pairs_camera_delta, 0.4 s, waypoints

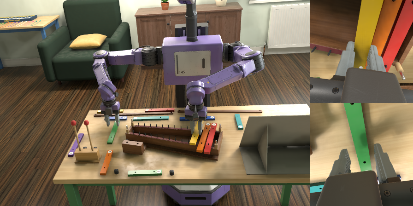R -226 110 1643, 8 87 48, -99 3 11, 43. L 196 130 1429, 8 88 47, 95 8 -31, 25. Base. Camera 913, -8 -87 -48

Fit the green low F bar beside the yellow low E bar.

R: position x=+3 y=+28 z=+16 | L: position x=+2 y=+16 z=+8 grip=-8 | base forward=+0 left=+0 turn_left=+0.0
